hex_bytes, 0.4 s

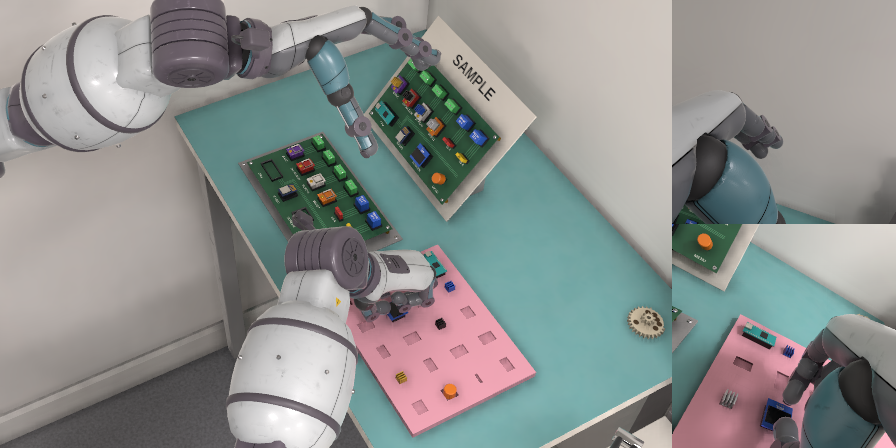R 93 1137 777, 1 100 4, 93 -3 37, 5, tips 24 40 133, 27 76 135, 8 54 92. L 71 721 792, 70 66 -26, -51 21 -84, 119, tips 21 14 152, 30 -130 154, 6 -130 154. Base. Camera 1988, 0 77 64, 100 0 0

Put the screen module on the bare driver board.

7F7808868800800800F54800800800800800800800800800800800800800800800000800800800800800800800800800800800800
